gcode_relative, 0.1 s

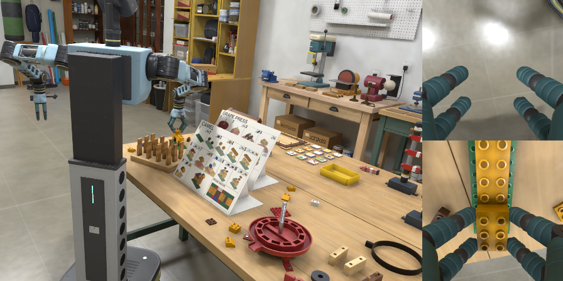R 549 -156 864, 1 2 -100, -57 82 1, 27, tips 19 -22 130, 19 22 130, -19 21 131, -19 -23 130. L 335 580 911, 0 0 -100, -80 -60 0, 47, tips 19 31 131, 19 -32 131, -19 -32 131, -19 31 131. Base. Camera -1375 -684 1501, 93 15 -33, 19 -98 7

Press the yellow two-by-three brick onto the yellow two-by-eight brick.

T1 G91 G1 X0.0 Y0.1 Z2.4 A0.0 B0.0 C0.0 S35.0
T1 M100 (thumb) 0.0 -3.6 0.1
T1 M100 (index) 0.0 3.2 0.1
T1 M100 (middle) 0.0 3.7 0.1
T1 M100 (ring) 0.0 -3.1 0.1
T2 G91 G1 X0.0 Y0.0 Z0.0 A0.0 B0.0 C0.0 S47.0
